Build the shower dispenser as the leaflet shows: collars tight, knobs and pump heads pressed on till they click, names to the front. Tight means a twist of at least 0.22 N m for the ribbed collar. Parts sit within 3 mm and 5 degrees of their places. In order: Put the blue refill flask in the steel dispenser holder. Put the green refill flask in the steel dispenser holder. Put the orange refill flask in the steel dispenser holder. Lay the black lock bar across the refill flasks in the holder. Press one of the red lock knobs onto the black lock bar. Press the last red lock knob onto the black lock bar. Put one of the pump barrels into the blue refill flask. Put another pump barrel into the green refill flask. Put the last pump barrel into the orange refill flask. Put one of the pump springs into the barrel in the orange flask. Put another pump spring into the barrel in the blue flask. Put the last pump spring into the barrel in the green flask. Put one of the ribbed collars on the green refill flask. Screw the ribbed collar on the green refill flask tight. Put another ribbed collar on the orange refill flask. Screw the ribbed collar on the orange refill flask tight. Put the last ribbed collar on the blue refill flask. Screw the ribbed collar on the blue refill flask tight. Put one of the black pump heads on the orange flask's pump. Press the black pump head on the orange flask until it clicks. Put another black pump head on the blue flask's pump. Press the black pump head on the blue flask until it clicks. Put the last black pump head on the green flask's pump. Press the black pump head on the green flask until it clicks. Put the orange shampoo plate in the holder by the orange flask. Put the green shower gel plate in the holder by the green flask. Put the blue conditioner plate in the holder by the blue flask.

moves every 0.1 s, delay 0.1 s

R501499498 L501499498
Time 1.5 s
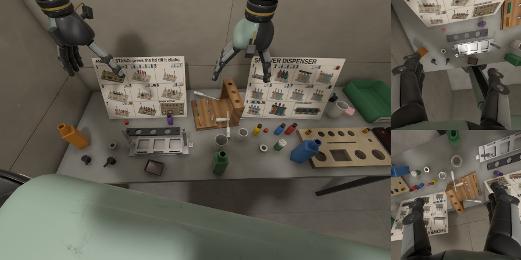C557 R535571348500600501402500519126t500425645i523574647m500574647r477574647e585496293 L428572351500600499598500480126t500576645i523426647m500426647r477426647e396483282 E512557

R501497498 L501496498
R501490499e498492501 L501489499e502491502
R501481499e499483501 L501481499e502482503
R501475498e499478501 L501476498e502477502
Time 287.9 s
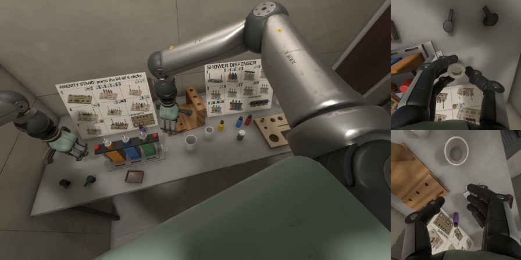C554 R475641359500600500477500403044t500468645i523530647m500530647r477530647e542537348 L377646326500600500400500496031t500526644i523495646m500478646r477493646e374545257 E474555

L521470504500469500500e507475508
L521477503500468500500e508482509
L521481503500468500500e508486509
L521483503500468500500e507490508
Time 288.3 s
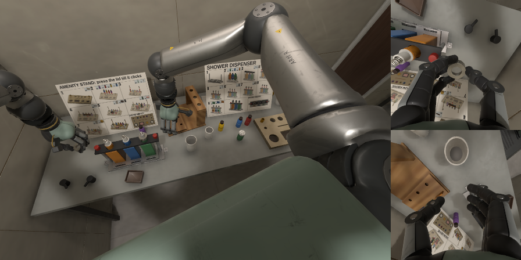C554 R475641359500600500477500403044t500468645i523530647m500530647r477530647e542537348 L385635327500600501413500451031t500526644i523495646m500478646r477493646e376536259 E474555

L521484503500468499500e508490509
L520484503500468499500e509488509
L520485503500468500500e511485510
L521485503500468500500e510487509
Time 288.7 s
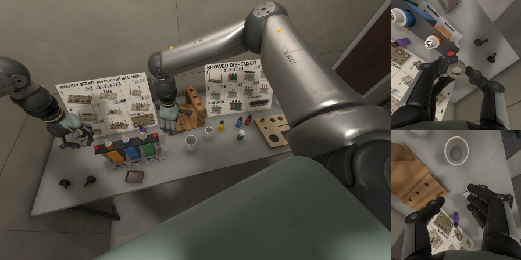C554 R475641359500600500477500403044t500468645i523530647m500530647r477530647e542537348 L394628329500600500446500416031t500526644i523495646m500478646r477493646e379530261 E474555

L521486504500468499500e511488510
L521490503500467499500e510495511
L520496503500468500500e508500510
L519501503500470500500e510500512
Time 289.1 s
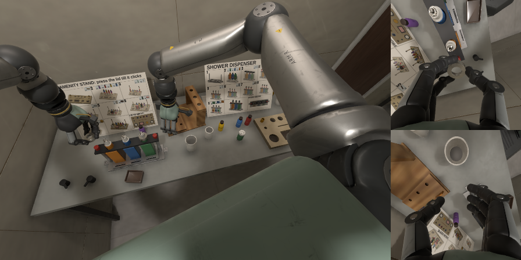C554 R475641359500600500477500403044t500468645i523530647m500530647r477530647e542537348 L403623331500600500492500400031t500526644i523495646m500478646r477493646e382527264 E474555

L518504503500473500500e509501511
L512509501500482500500e505506508
L505513500500492500500
L501511499
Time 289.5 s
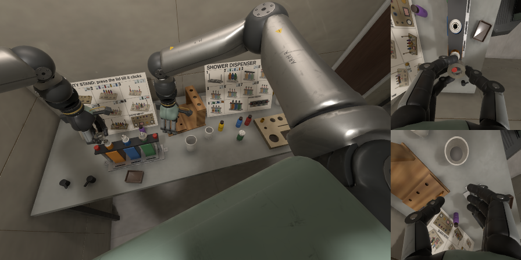C555 R475641359500600500477500403044t500468645i523530647m500530647r477530647e542537348 L409627332500600500525500403031t500526644i523495646m500478646r477493646e384529267 E474555

L500506499
L500501499501500500500i500507498r500507497
hold
hold
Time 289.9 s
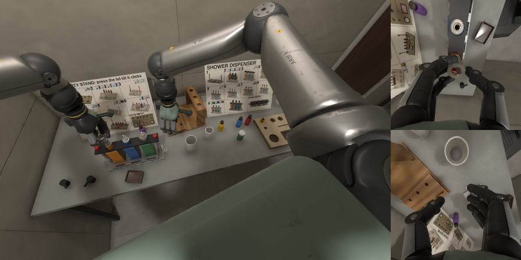C555 R475641359500600500477500403044t500468645i523530647m500530647r477530647e542537348 L409629332500600500526500403031t500526644i523495647m500478646r477493646e384530267 E474555

L501499499
hold
L500499500501500499500
L500499501
L500505502496500498500
